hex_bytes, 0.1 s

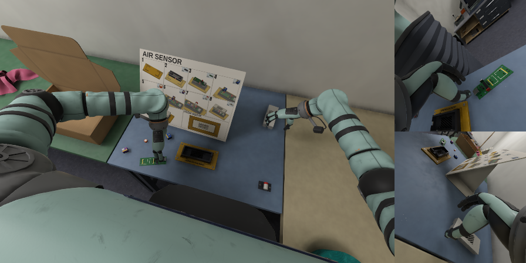R 330 605 383, 0 100 0, -92 0 39, 59, tips 13 4 105, 20 76 106, 5 76 105. L -140 609 262, 1 100 -4, -9 4 100, 24, tips 13 -22 104, 20 -57 105, 5 -58 105. Base. Head 16 59. Camera 682, 0 86 51, 100 0 0

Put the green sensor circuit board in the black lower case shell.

800800800800800800438800800800800800800800800800800800800800800800A83800800800800800800800800800800800800800800
